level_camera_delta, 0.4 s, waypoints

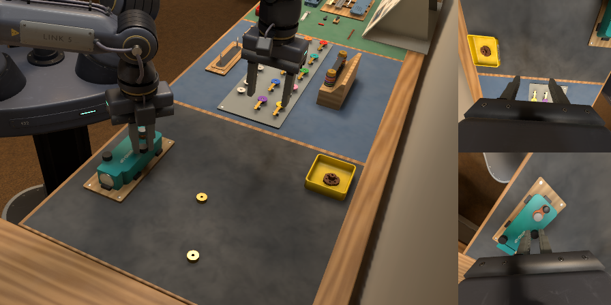R -125 588 695, 0 100 0, 93 0 37, 16. L 110 510 773, 0 100 0, -91 0 42, 60. Base. Camera 643, 4 65 76, 100 -7 0

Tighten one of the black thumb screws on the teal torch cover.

R500500499500603500493 L500500500500500500500 B500500500
